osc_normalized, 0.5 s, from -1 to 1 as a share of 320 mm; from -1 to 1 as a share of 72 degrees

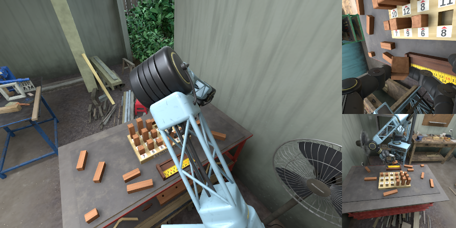R 585 185 205, -36 61 -71, 22 -68 -70, 25, tips 0 -24 175, 30 96 175, 0 24 177, -30 103 173. Base. Camera 25 202 823, 76 -1 -65, -2 -100 0

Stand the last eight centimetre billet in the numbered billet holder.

[0.144, 0.007, 0.000, 0.246, -0.417, 0.489, 0.87, 0.000, 0.000, 0.000, 0.000, 0.000, 0.000, 0.000, 0.000, 0.000, 0.000, 0.000, 0.000, 0.000, 0.000, 0.000]
